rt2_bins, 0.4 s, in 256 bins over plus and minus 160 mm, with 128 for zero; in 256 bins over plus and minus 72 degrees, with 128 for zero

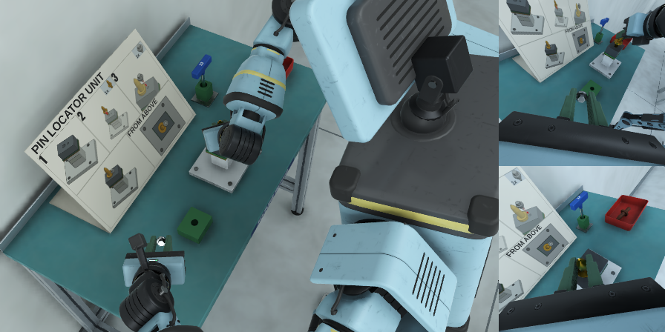R 464 -75 1017, 53 -55 -65, -73 -69 0, 17. L 439 257 1032, 37 -73 -57, -89 -45 -1, 21. Base. Camera 87 589 2023, 22 -49 -84, -91 -41 0

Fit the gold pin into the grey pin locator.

0 128 128 123 128 128 128 255 128 128 128 128 128 128 255 128 128 128
